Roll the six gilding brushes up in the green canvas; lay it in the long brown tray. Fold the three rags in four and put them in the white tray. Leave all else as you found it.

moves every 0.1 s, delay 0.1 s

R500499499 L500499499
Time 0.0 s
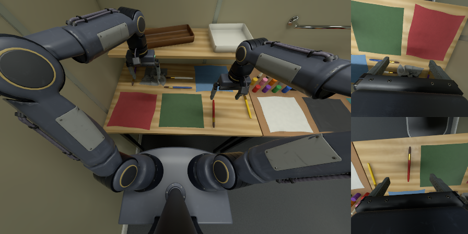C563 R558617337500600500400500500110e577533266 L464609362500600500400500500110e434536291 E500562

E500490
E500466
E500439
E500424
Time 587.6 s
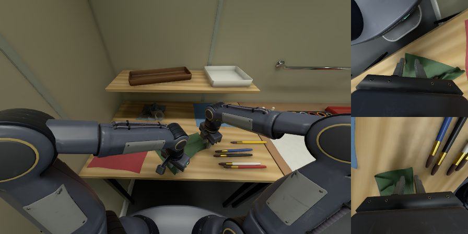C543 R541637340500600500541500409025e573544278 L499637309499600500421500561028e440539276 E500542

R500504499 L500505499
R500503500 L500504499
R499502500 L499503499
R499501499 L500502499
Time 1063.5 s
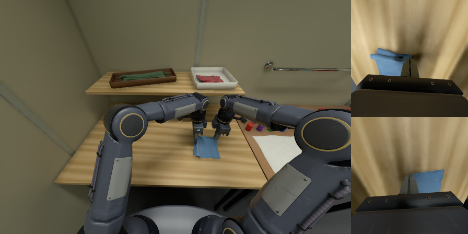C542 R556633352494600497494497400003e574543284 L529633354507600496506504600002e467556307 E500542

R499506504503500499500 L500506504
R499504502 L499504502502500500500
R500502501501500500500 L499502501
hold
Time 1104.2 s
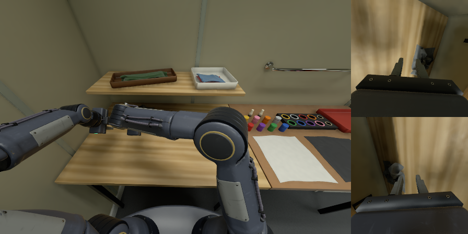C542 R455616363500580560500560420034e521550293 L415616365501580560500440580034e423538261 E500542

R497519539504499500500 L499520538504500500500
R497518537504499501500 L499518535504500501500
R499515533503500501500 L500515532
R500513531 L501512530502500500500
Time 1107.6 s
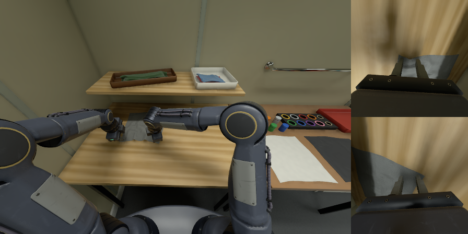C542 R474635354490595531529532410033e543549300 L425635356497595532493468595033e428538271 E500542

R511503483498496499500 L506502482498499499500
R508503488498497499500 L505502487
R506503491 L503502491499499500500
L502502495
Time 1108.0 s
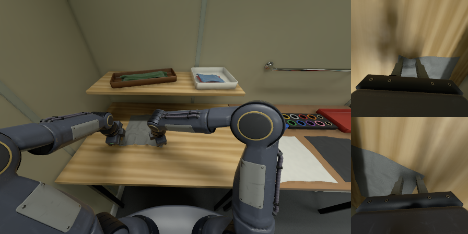C542 R478635349489595528533530410033e546547298 L426635351498595530491470595033e427538267 E500542

L501502497499500500500
L501502498
hold
R501502498
R501501498497501499500 L501500499498501500500
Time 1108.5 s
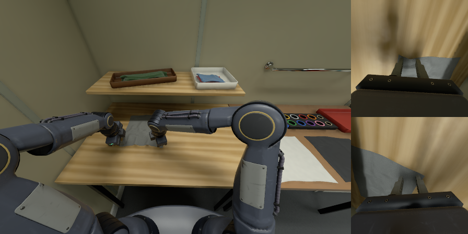C542 R478635349490595528533530410033e546547298 L426636350498596529491471595033e427538267 E500542

R501499499494503498500 L501499499496501500500e506500506
R501498499493508498500 L501498499493502500500e507500510
R502498498492512499500 L501497498491503499500
R504499496491515499500 L501498497490503499500
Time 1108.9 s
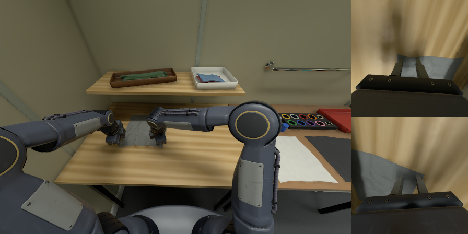C542 R478635348494598520526521406034e544548300 L427635350499598522494478597034e429538270 E500542

R505500496491517499500 L502500496489503500500
R505500495492517499500 L502501496489503500500
R506501496492517499500 L501501497490503500500
R505501496492516499500 L500502497492502500500
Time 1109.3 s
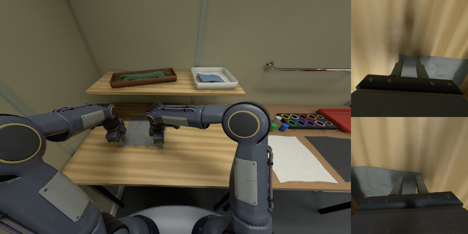C542 R480635347499600508502508400034e542550302 L427635349500600506498494600034e432539277 E500542

R503502498493513500500 L501503499496501500500
R501503498496507500500 L501504499
R501505499 L500504499
R501505499 L500503499500500500500
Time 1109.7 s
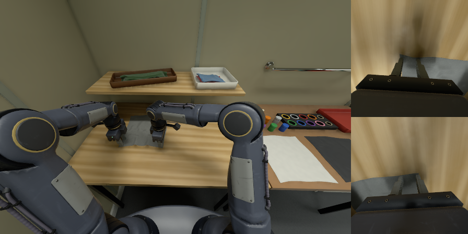C542 R481637346500600500487500401034e541552303 L427637348500600500499500600034e432540280 E500542

R501504499
L501502499
hold
R501502500500500500500
hold
R501502499500500500497 L501502500500500500497
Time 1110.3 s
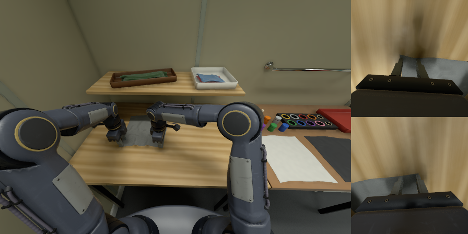C542 R481637346500600500486500401034e541552304 L427637348500600500499500600034e432540280 E500542

hold
hold
R501502499500500500497
L500502499500500500497
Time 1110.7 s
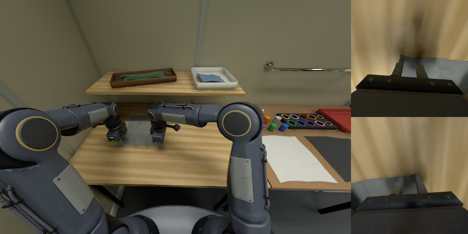C542 R481637346500600500486500401028e541552304 L427637349500600500499500600031e432540280 E500542

R501502499500500500497
L500502499500500500497
R501502500500500500497
L501502499500500500497
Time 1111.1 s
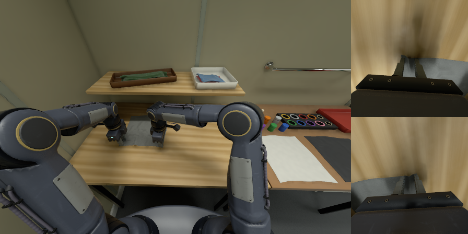C542 R481637346499600500486500401022e541552304 L427637349500600500500500600026e432540280 E500542

R501502499500500500497
L501502499500500500497
R501502499500500500497
L500502498500500500497
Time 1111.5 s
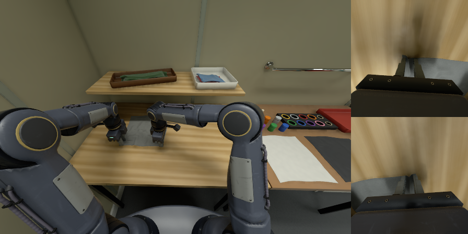C542 R481637346499600500486500401017e541552304 L427637349500600500500500600020e432540280 E500542

R501502499500499499497
L500502499500500500497
R501502499500500500497
L501502499500500500497
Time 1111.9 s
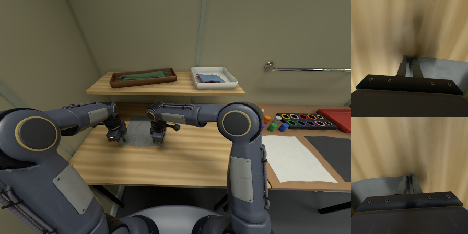C542 R481637346500600500486500401012e541552304 L427637348500600500500500600015e432540280 E500542

R501502499500500500497
L501502499500500500497
R501502499500500500497
L500502499500500500497
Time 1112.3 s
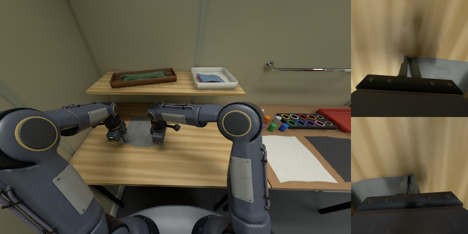C542 R481637346500600500486500401002e541552304 L427637348500600500500500600009e432540280 E500542

hold
L500502499500500500497
hold
hold
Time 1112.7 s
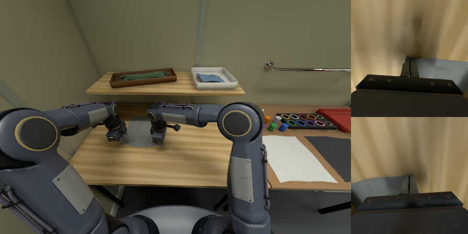C542 R481637346499600500486500401002e541552304 L427637348501600500500500600002e432540280 E500542

hold
R501499499500499500497 L500498499
R501495499 L500493498500500500507
R501488498500498500500 L500485498
R501481497500498500507 L500479497
R501477496500498500500 L500474495
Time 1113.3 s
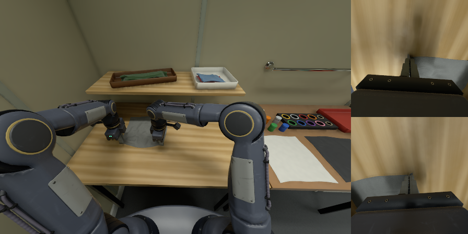C542 R481633346500600500488500401002e542550302 L427632348501600500500500600002e431539277 E500542

R502474496500498500500 L500471494
R502471495500497500500 L501467491
R503468494500495500500 L503464488500499500500
R505465492500494500500 L505461485500498500500
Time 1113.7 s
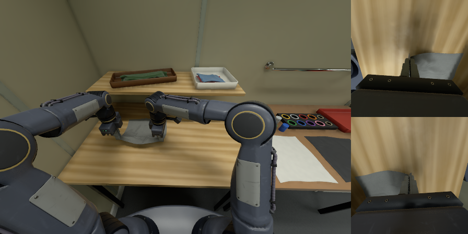C542 R482621344500600500493500400002e545548298 L427618344501600501499499600002e429538268 E500542

R507464491500494500500 L507462483500497500500
R508464491500494500500 L509463482500497500500
R510465491500494500500 L511465481499496500500
R514467491500494500500 L516467481499495500500
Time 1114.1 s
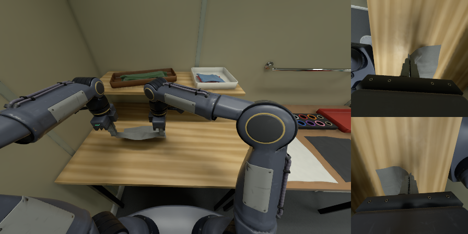C542 R485606340500600500502500400002e548544294 L430603337501600500494500600002e425537259 E500542

R518467491500494500500 L522466480500495500500
R523467490500494500500 L527468478500495500500
R527469489500494499500 L529471478500495500500
R530471489500494499500 L532474479500494500500
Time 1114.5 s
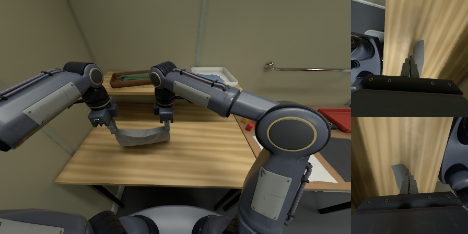C542 R494592337500600500511500401002e555541288 L441589328500600501487499599002e421538252 E500542

R531475490500494500500 L533478479499494500500
R531480491500494500500 L533483480499495500500
R532484491500494500500 L534486481500495500500
R533487491500494500500 L535489481500494500500
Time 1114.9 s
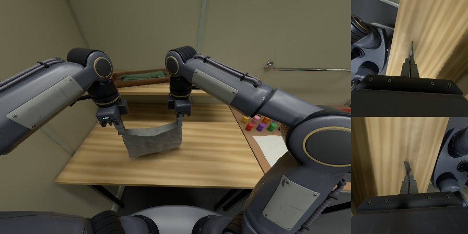C542 R507583333499600500520501402002e564539280 L455581320500600501478499598002e420539251 E500542

R535488491500494500500 L537490481500494500500
R537489492500494499500 L539491481499494500500
R538491493500494499500 L538492482499495499500
R536494494500494500500 L536495484500495499500
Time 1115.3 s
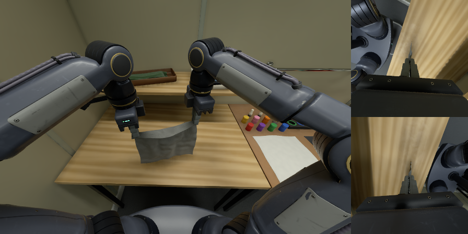C542 R523578330500600500529500404002e571538271 L471578313500600500470500595002e423538254 E500542

R534495493500494500500 L535497485500495500500
R530497494500495500500 L531498487500495500500
R529499495500496499500 L529499488500496499500
R526500495500497499500 L527500489500497499500
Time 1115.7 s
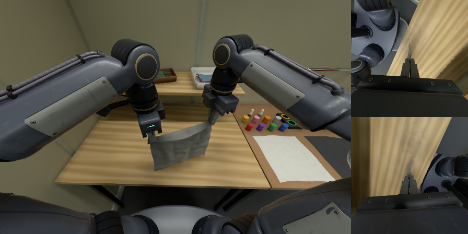C542 R536577328500600500536500407002e576538263 L484577307500600500463500593002e427536257 E500542

R525499495500496500500 L526500490500497500500
R522499496500497500500 L523499491500497500500e514497503
R519500497500497500500 L520499492500497500500
R515500498 L516500494500498499500
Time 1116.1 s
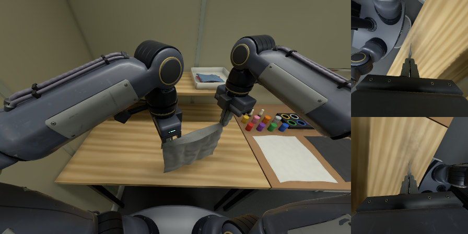C542 R546577326499600500541500409002e578538257 L495577303500600500459500591002e433535259 E500542

R511499498500498500500 L512500496500498499500
R507499499 L507499497
R504499499500499499500 L504499498
hold
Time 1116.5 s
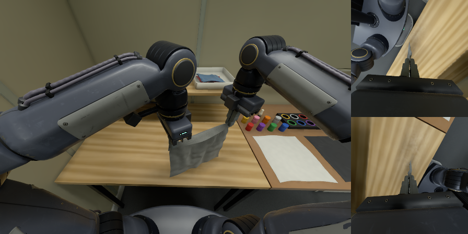C542 R550577326500600500542500409002e578538256 L499577302501600500458500591002e435535260 E500542

L500500499
hold
hold
R500500499
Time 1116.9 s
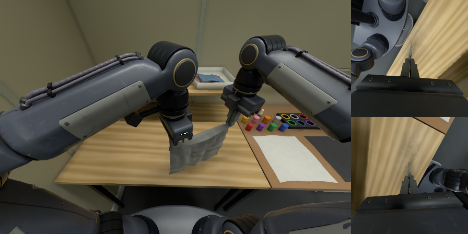C542 R550577326500600500543500409002e578538256 L499577302501600500458500591002e435535260 E500542

hold
L498500499
hold
hold
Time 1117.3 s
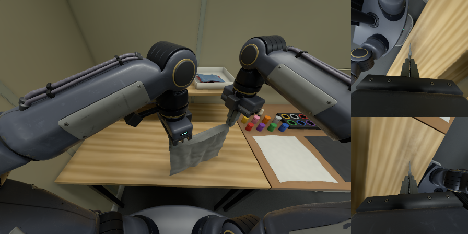C542 R550577326500600500542500409002e578538256 L498577302501600500458500591002e435535260 E500542

hold
L499499499
hold
hold
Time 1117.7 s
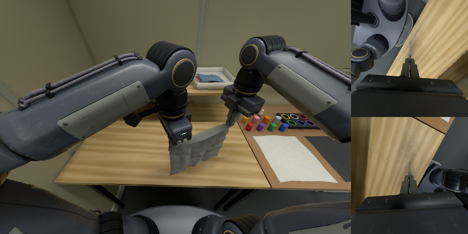C542 R550577326500600500542500409002e578538256 L498577302501600500458500591002e434535260 E500542

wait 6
R498503502 L498504502
R497508505 L497509505
R495514510 L494514510
R492519514501500501500 L492518514
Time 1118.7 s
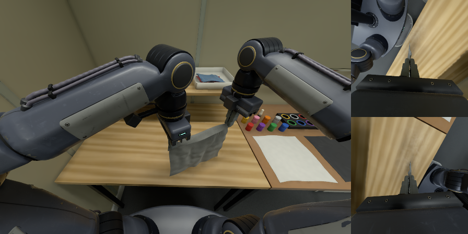C542 R549580328500600500543500409002e578538258 L497579304501600500458500591002e434535260 E500542

R490522518502500501500 L491522519502500501500
R489524521503500502500 L489524522504500502500
R488524524504500502500 L488524523504500502500
R488524525505500502500 L488525524505500502500
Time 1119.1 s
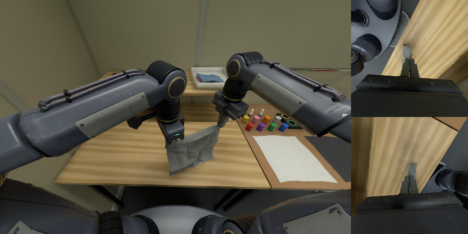C542 R545590336498600503542503410002e577539264 L493589313499600503458497591002e434535261 E500542

R488525525506500502500 L488525525506500502500
R488524524507500503500 L488524524507500503500
R488524523508500504500 L488525523508499503500
R488524523508500504500 L488525523508500504500
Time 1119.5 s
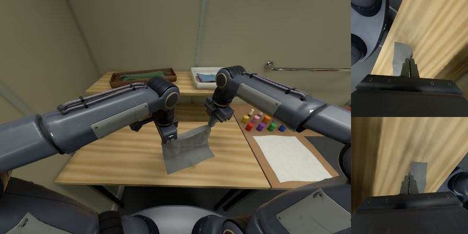C542 R540601347495599511542512410002e576539270 L488600324495599512458487590002e435535263 E500542

R488524523508500504500 L488524523508500504500
R489523522508500503500 L489523523507500503500
R490522521508500503500 L490523522507500503500
R490521520507500503500 L490521520506500503500
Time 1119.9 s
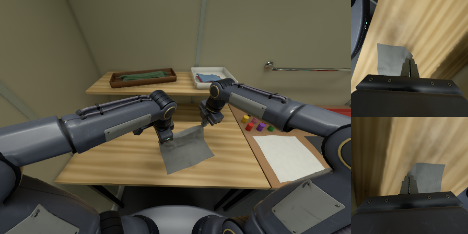C542 R535611357490597522541525412002e575541276 L483611334490597522459476588002e438535266 E500542

R490519519505500503500 L491519518506500502500
R491518517505500502500 L491518517505500502500
R493514513505500502500 L493514513504500502500
R494511510504500502500 L495511510504500501500
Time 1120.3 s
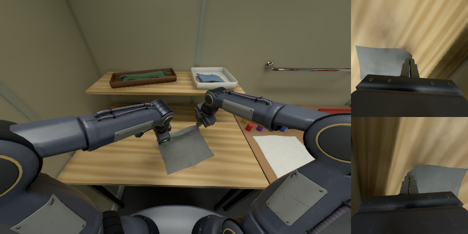C542 R531620366486594530540533415002e574542282 L480620342486595529460468586002e440536270 E500542

R496507507 L496507506503500501500
R498504504501500500500 L497505504
R499501501501500500500
L500500500501500500500
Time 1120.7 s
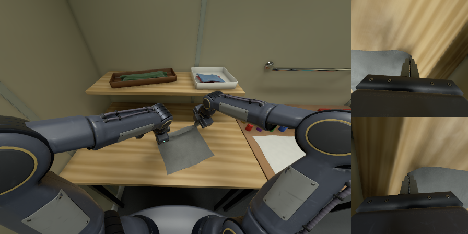C542 R530623368485593532540536416002e573543284 L478623345485594532460465585002e441536271 E500542

L500499499
R500499499
hold
hold
hold
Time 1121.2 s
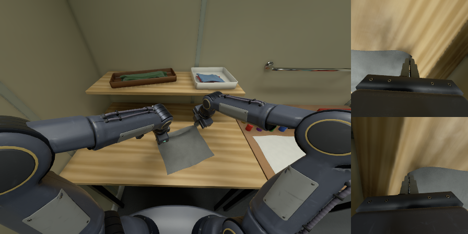C542 R530623368485593533540536416002e573543284 L478623345485593533460464584002e441536271 E500542

R499499500
hold
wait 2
R501497495500501500500 L502496495500501500500
R504493490500502500500 L504492491499502500500
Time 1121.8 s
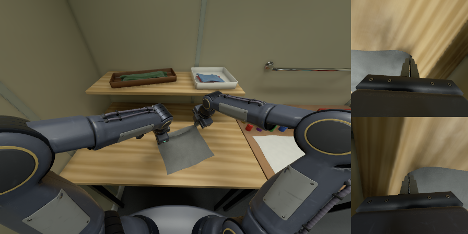C542 R530623369485593533540536415002e573543284 L478622345485593533460464584002e441536271 E500542

R507490483499503500500 L506489485499503499500
R510490478499503499500 L508490481498504499500
R511493474498503499500 L510494476498503499500
R512498472497502499500 L511499473497501499500
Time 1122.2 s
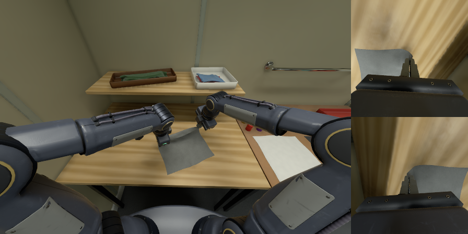C542 R534619360487594532536534413002e575540274 L482619337488594531464467587002e438535266 E500542

R512501472497501499500 L511503472496500499500
R511503472497500499500 L511506473496500499500
R511508472495500498500 L510510473496500498500
R510512474494500497500 L509513476495500497500
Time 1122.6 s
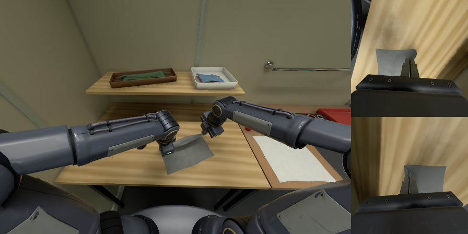C542 R539621348489596527536529411002e577539266 L487621325490596526464472589002e437535264 E500542

R509514477494500497500 L509514479493500497500
R508514479493500497500 L507514481492500497500
R507514482492500497500 L506513483492500497500
R506514484491500496500 L505513485491500496500
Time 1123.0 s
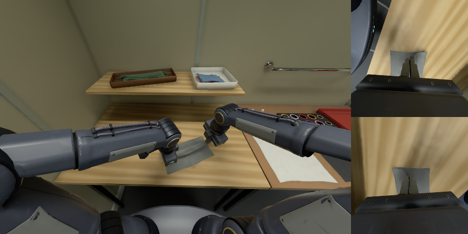C542 R542627339493598517537518409002e578539265 L490627317494599515463483591002e438535265 E500542

R505512486491500496500 L505511488492500496500
R503510489492500497500 L504509491493500497500
R502508492492500497500 L503508493493500497500
R502507494493500497500 L501507495494500497500
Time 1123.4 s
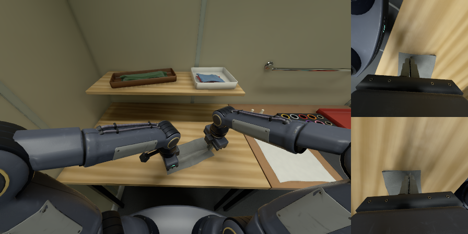C542 R544632334498600504537505407002e577540269 L492632313499600504462496592002e439535268 E500542

R501507497 L500507497496500498500e505500503
R500507499499500499500 L499507499
R499507500 L499507501
R498506502 L499506502
